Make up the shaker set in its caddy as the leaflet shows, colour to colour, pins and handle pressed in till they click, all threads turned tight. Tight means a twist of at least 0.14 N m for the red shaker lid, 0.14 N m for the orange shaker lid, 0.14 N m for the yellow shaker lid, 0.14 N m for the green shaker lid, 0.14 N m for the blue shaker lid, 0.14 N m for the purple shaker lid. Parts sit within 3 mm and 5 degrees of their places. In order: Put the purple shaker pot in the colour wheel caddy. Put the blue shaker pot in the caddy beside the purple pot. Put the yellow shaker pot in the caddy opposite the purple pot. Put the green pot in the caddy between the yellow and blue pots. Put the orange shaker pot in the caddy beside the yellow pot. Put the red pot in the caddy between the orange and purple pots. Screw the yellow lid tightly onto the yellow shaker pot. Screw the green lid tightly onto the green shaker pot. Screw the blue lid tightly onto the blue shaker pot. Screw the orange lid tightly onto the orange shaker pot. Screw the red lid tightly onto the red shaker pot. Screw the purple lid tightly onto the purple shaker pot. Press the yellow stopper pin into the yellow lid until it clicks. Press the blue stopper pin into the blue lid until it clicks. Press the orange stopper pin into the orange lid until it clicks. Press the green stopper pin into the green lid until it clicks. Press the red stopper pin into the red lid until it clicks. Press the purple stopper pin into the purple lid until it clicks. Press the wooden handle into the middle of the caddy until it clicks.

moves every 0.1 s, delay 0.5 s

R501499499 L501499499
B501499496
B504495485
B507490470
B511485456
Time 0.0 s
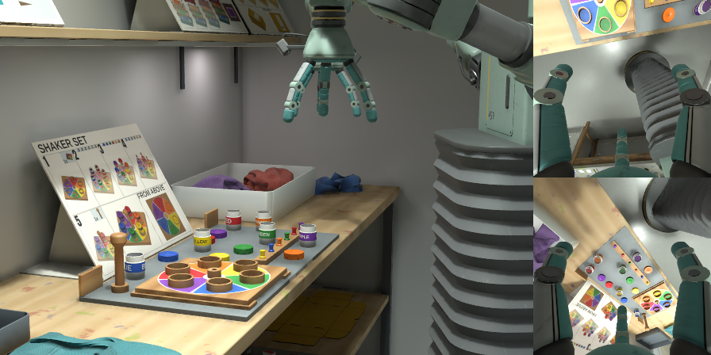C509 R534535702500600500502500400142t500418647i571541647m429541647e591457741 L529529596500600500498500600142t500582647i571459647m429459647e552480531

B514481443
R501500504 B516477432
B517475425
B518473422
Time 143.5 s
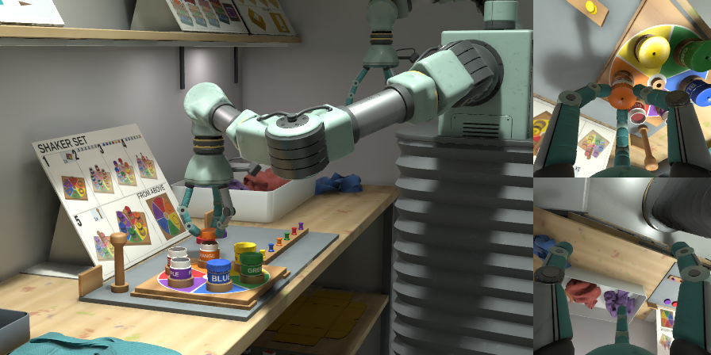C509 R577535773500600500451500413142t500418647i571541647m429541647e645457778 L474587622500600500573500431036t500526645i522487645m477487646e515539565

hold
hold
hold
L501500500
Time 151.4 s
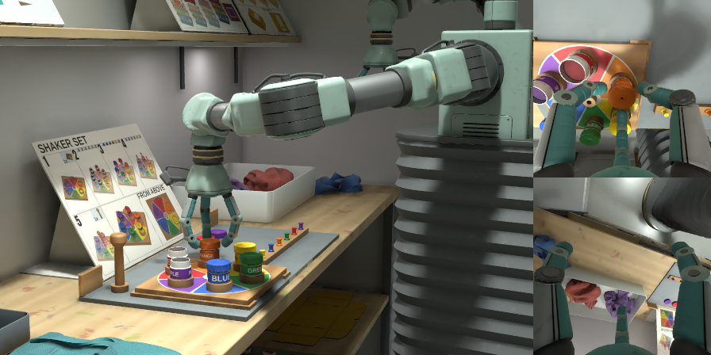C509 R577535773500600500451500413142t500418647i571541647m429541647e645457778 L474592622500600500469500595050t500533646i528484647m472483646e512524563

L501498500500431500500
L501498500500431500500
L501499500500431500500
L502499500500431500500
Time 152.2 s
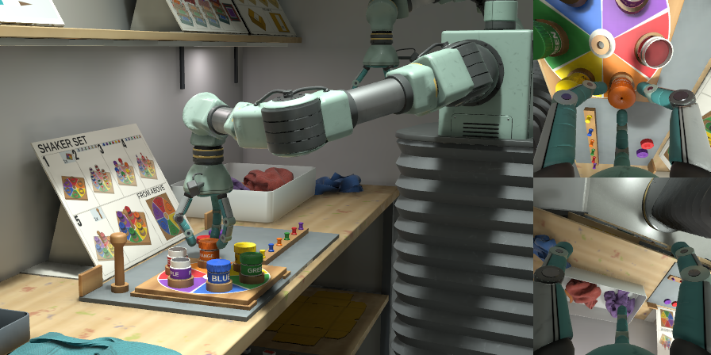C509 R577535773500600500451500413142t500418647i571541647m429541647e645457778 L474592622500600500407500462050t500533646i528484647m472483646e514531563

L501499500500442500500
L501499500500455500500
L501498500500473500500
L501498499500487500500
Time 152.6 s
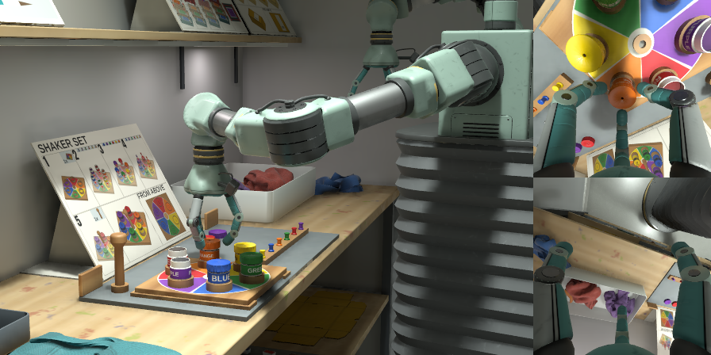C509 R577535773500600500451500413142t500418647i571541647m429541647e645457778 L474592622500600500464500407050t500533646i528484647m472483646e514535564

hold
hold
L501499500
hold
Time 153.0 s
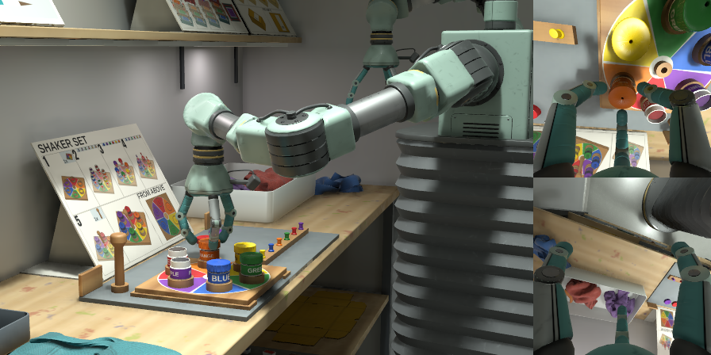C509 R577535773500600500451500413142t500418647i571541647m429541647e645457778 L474592622500600500534500406050t500533646i528484647m472483646e515539565

hold
hold
hold
hold
L501499500500501500500t500496500i495503500m504502500
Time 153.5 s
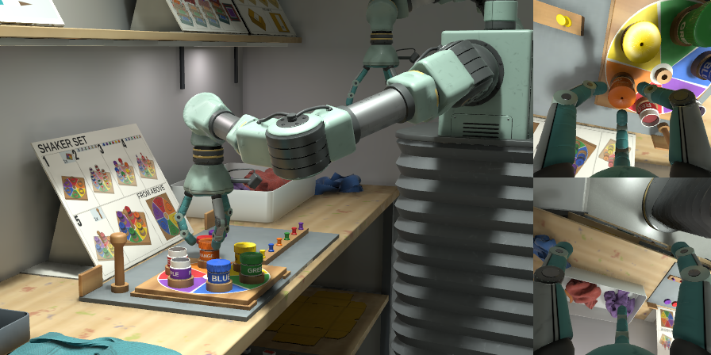C509 R577535773500600500451500413142t500418647i571541647m429541647e645457778 L474592622500600500545500410050t500533646i528484647m472483646e515539565

L501499500500502500500
L501499500500503500500t500496500m504502500
L501498500500504500500t500496500i495503500m504503500
L501498500500504500500t500496500m504503500
L501499500500505500500t500501500i499500500
L502503500500511500500t500490496i487508493m512507494
L503507500500521500500t500480491i475515486m524513487
L503507500500539500500i477514487m522512488
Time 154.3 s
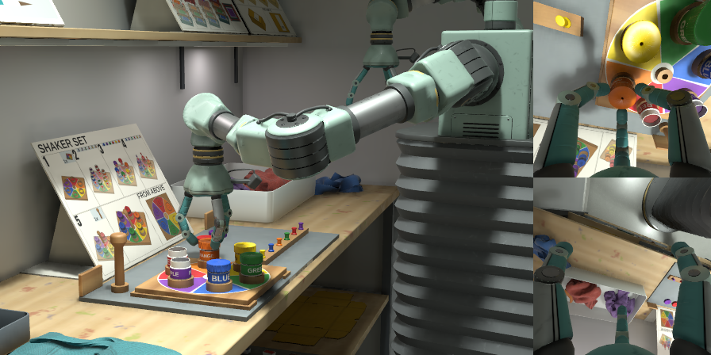C509 R577535773500600500451500413142t500418647i571541647m429541647e645457778 L474592622500600500543500410042t500529646i524486647m475485646e515539565

L502505499500556500500t500479491i476515486m523512487
L502504499500569500500t500476489i473518483m528514484
L502504499500573500500t500472486i469520479m532516480
L501504500500574500500i469521479
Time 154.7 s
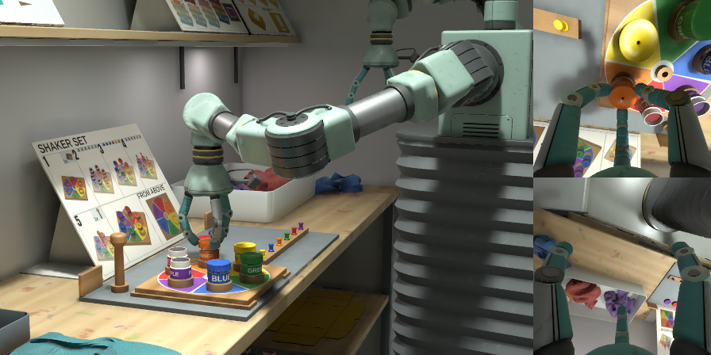C509 R577535773500600500451500413142t500418647i571541647m429541647e645457778 L474592622500600500537500407038t500528646i522487647m477487646e515539565

L501504499500574500500
L501504499499575500500
L501504499499575500500
L501504500500575500500
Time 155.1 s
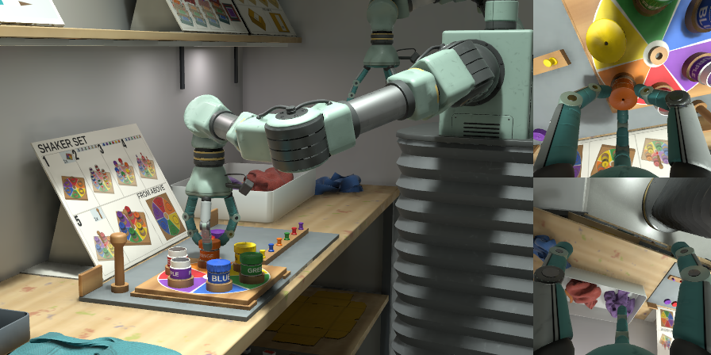C509 R577535773500600500450500413142t500418647i571541647m429541647e645457778 L474593622500600500481500402035t500527646i521487645m478488645e515536564

L501505500500574500500
L502507500500574500500
L502509500500575500500
L502511500500575500500i469522478m530517481
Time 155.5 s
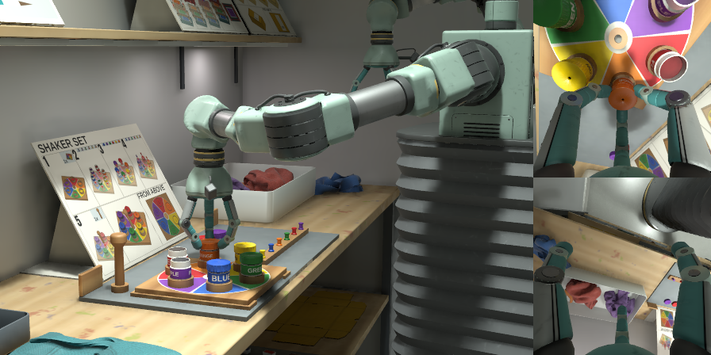C509 R577535773500600500451500413142t500418647i571541647m429541647e645457778 L474593622500600500413500451034t500526645i521487645m479488645e514532563

L502513500500573499500i467520478m530518480
L503513500500564499500
L503513499500554499500
L503512499500542499500
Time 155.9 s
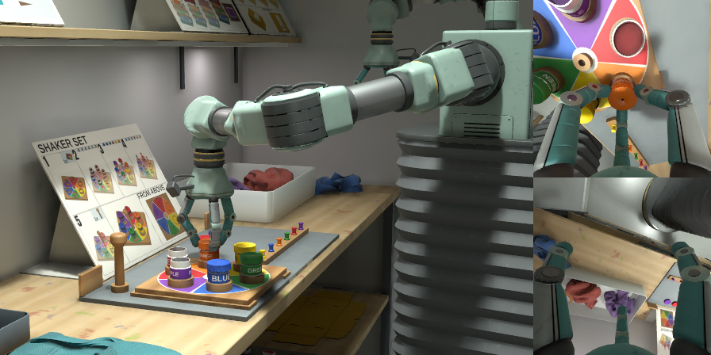C509 R577535773500600500451500413142t500418647i571541647m429541647e645457778 L474593622500600500406500535034t500526645i521487645m479488645e513528563

L502512499500535499500
L502512499499531499500
L502512498499529499500
L503512498499523499500
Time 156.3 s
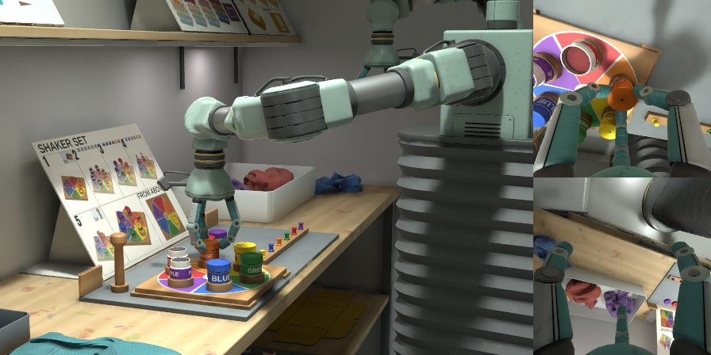C509 R577535773500600500451500413142t500418647i571541647m429541647e645457778 L474594622499600500464500593034t500526645i522487645m480487644e512525563

L503512498500517499500
L503511498500513499500
L503511498500511499500
L503511498499511499500
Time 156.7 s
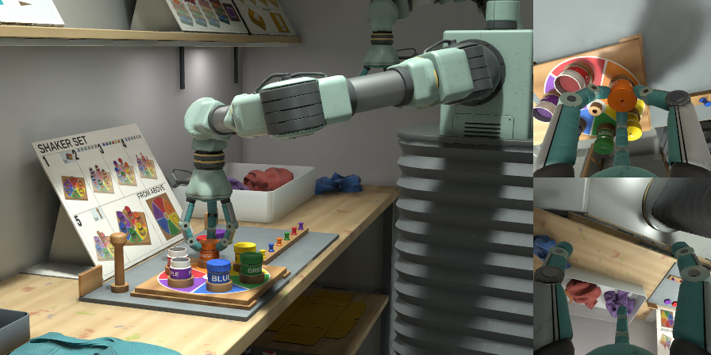C509 R577535774500600500450500413142t500418647i571541647m429541647e645457778 L474594622499600501508500600034t500525645i520485645m479488644e512524563

L502511498499510499500
L502511498499511499500
L502511498499510499500
L502511498500510499500
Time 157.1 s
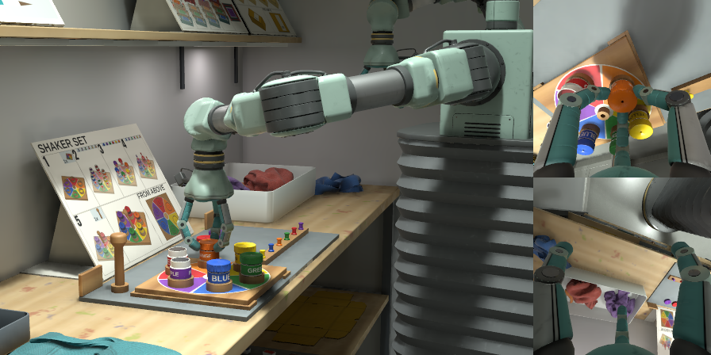C509 R577535774500600500450500413142t500418647i571541647m429541647e645457778 L474594622499600501531500595034t500525645i519484645m478488644e512523563

L502511498500510499500
L502511497500511499500
L502511497499512499500
L502512497499517499500
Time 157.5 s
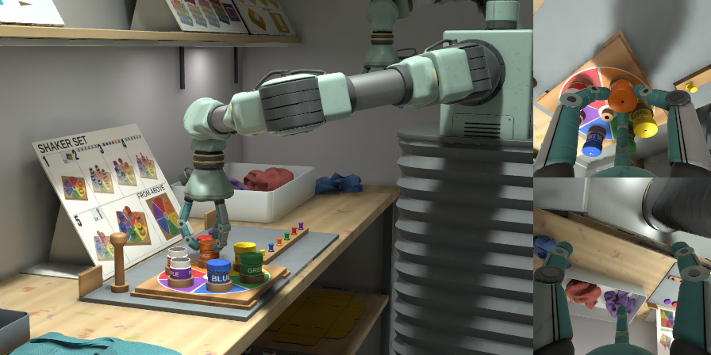C509 R577535774500600500450500413142t500418647i571541647m429541647e645457778 L474594622499600500541500591034t500526645i519484645m478488644e512523563

L502512497499522499500
L501512497499527500500
L501512497499529500500
L500512497499530500500
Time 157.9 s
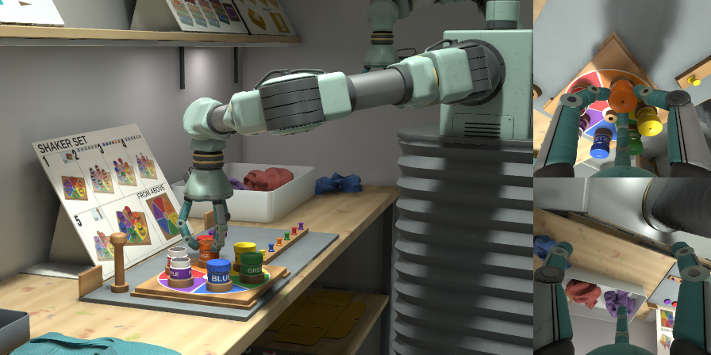C509 R577535774500600500451500413142t500418647i571541647m429541647e645457778 L473594622499600501551499586034t500526645i518484644m477489644e512522563

L500512497499529499500
L500512498500529499500
L500512498500529499500
L499512498500530500500
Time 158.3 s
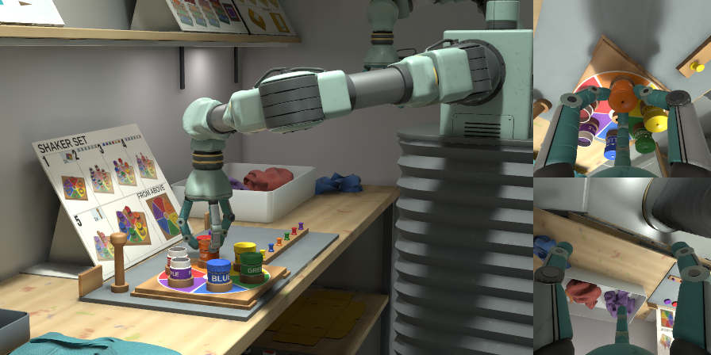C509 R577535774500600500450500413142t500418647i571541647m429541647e645457778 L473594622500600501569500572034t500526645i518484644m477489644e512522564

L499512498499529500500
L499512498499524500500
L499512499499517500500
L499512499500513500500t500473487i474522480
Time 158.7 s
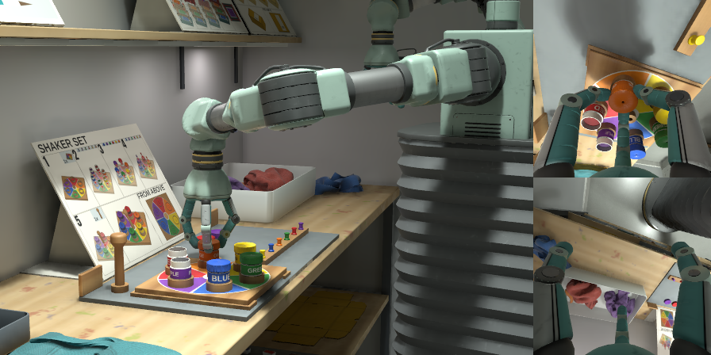C509 R577535774500600500451500413142t500418647i571541647m429541647e645457778 L473594622500600500589500545034t500526645i517484644m476490644e511521564

L499500499500500500500
L499500498
hold
hold
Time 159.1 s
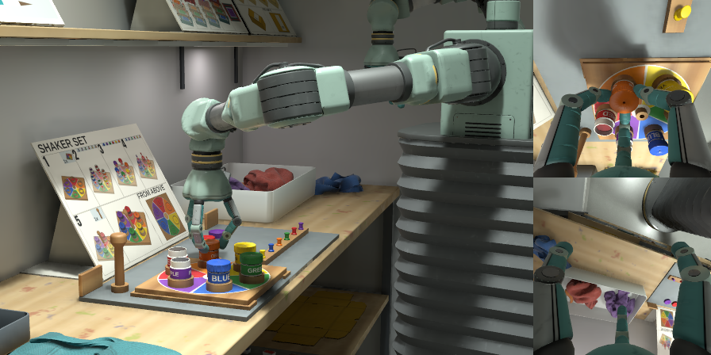C509 R578535774500600500451500413142t500418647i571541647m429541647e645457778 L473594622500600500599500514035t500527645i515484644m475491644e511520565

hold
Lt500473487i474519482m533515481
L501501499500499501500t500487495i487510493m517508493
L502500499500498500500t500501500i500501500m500501500
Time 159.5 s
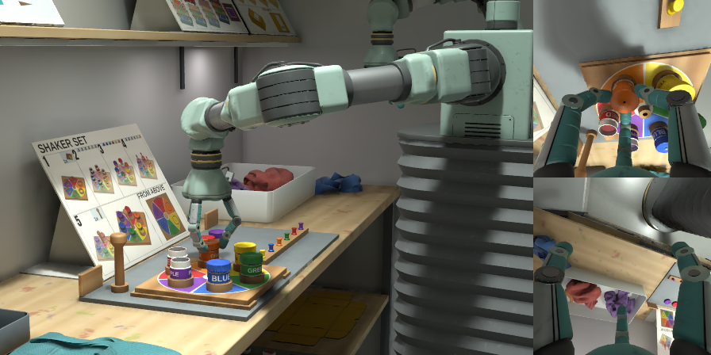C509 R577535774500600500451500413142t500418647i571541647m429541647e645457778 L473594622501600500600499509035t500527645i515485644m474492645e510519565

Lt500502500i501500500m499499500
L502499499t500503500i502499500m498499500
Lt500503500i502499500m498498500
L502497500t500503500i502498500m497498500
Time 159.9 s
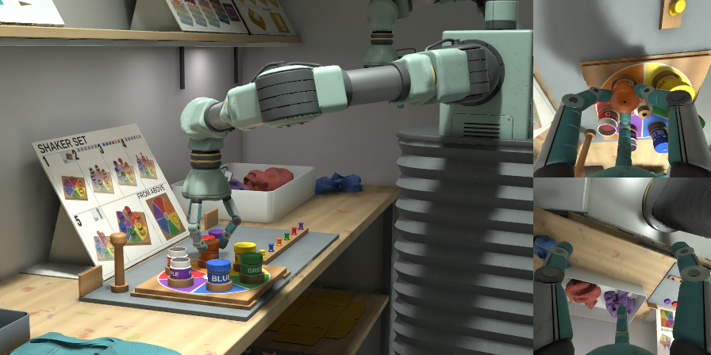C509 R577535773500600500451500413142t500418647i571541647m429541647e645457778 L473594622501600500599500510035t500527645i515485644m474492645e511519565

L501491500500499501500m498499500
L501484502500497501500i506498500m499498500
L500480506500488501500i508500501m500496501
L500480513501476500500t500501501i509500502m500495501
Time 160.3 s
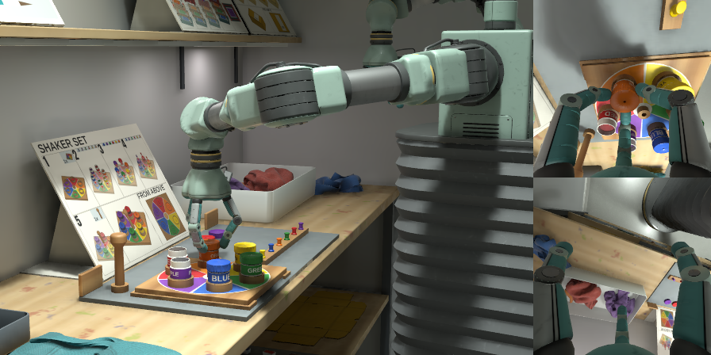C509 R577535773500600500451500413142t500418647i571541647m429541647e645457778 L473594622501600500599499512040t500530646i517484644m472491645e511519565

L499484523500459500500m500496501
L498488532500446500500t500501501i504500501m499497501
L497494541500437500500
L496498545500434500500
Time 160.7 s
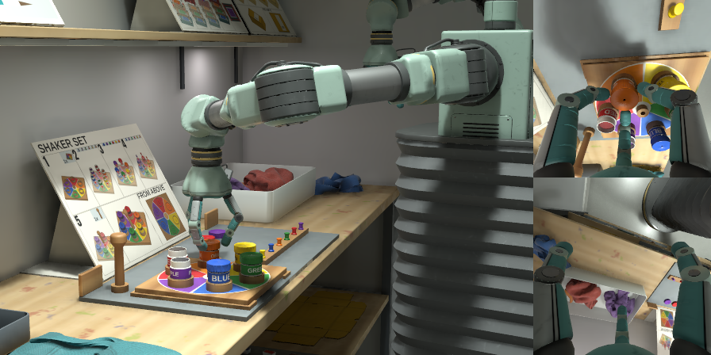C509 R577535773500600500451500413142t500418647i571541647m429541647e645457778 L473592622500600500599500513046t500533646i520482644m470489645e511518564

L496502548500433500500i501500500m500499500
L496504548500432500500
L497506547500432501500
L497507547500432501500
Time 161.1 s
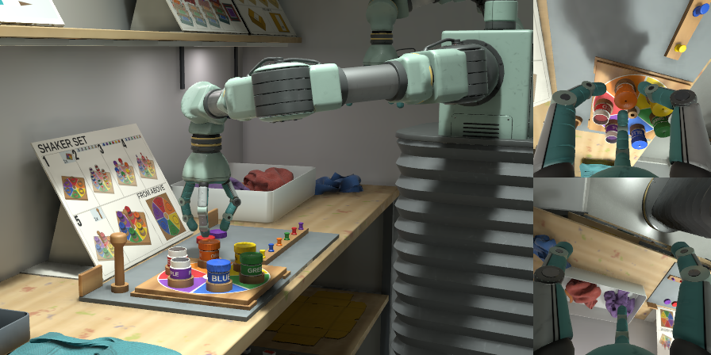C509 R577535773500600500450500413142t500418647i571541647m429541647e645457778 L472586629500600500586500551052t500534647i529482646m470484646e509518569

L497508547500433501500
L496509547500432501500
L496509545500432501500
L497509543500432501500e502522548
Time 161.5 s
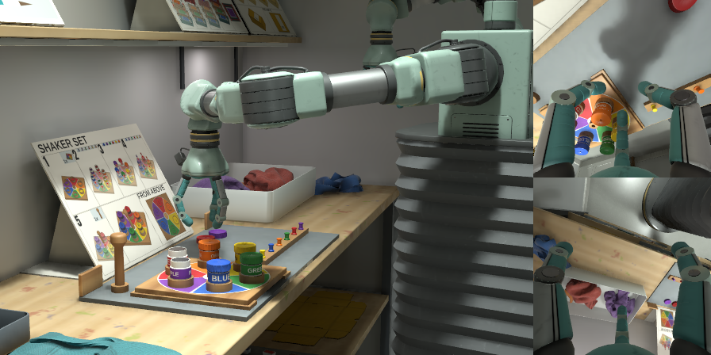C509 R577535773500600500451500413142t500418647i571541647m429541647e645457778 L471587645501600500525500597054t500535647i530482646m470483647e503522582

L498508539500433500500e503518546
L498508535501433500500e503512542
L498507529500433501500e503505536
L498506523500433501500e503502529
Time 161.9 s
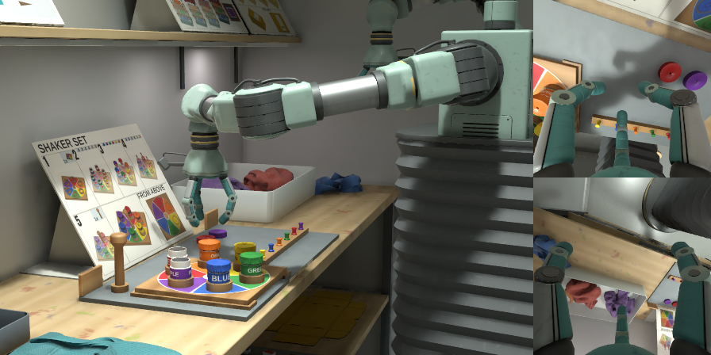C509 R577535773500600500451500413142t500418647i571541647m429541647e645457778 L469590661500600500448500585054t500535647i530482646m470482647e501528598

L499505516500434501500e503502522
L500504511500438501500e502500517
L500503507500450500500e503501512
L500502504500465500500
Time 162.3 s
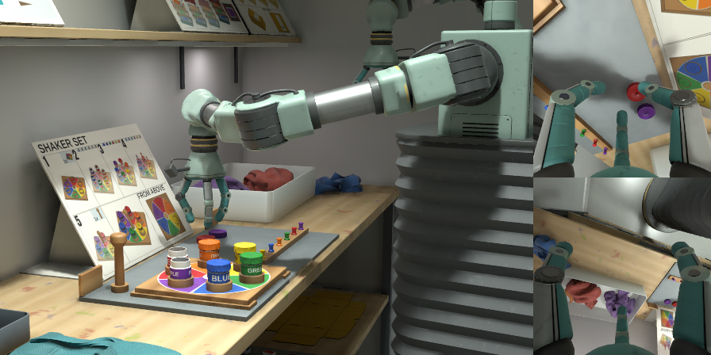C509 R577535774500600500451500413142t500418647i571541647m429541647e645457778 L468593675501600500402501521054t500535647i530482646m470482647e501534613

L500500501501481500500
hold
hold
hold
